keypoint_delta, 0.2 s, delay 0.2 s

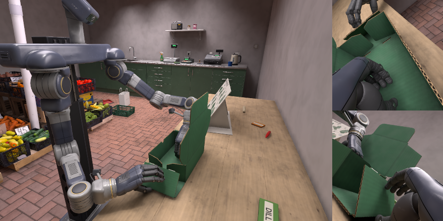R -40 464 523, 75 59 30, 55 -81 22, 54, tips 14 13 124, 20 82 125, 4 82 125, -13 82 122, -27 84 110. L 72 485 737, -1 100 7, 40 -6 91, 29, tips 14 -25 124, 21 -68 125, 4 -69 125, -12 -70 121, -27 -72 109. Base. Camera 503, 0 34 94, 100 -1 0

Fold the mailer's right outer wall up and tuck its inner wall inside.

R502491503503499505503489507t502498501i502501500m500500500r500500500l500500500 L500511498504498514497502498t500500500i500490501m500492503r500500500l500500500 B500500500
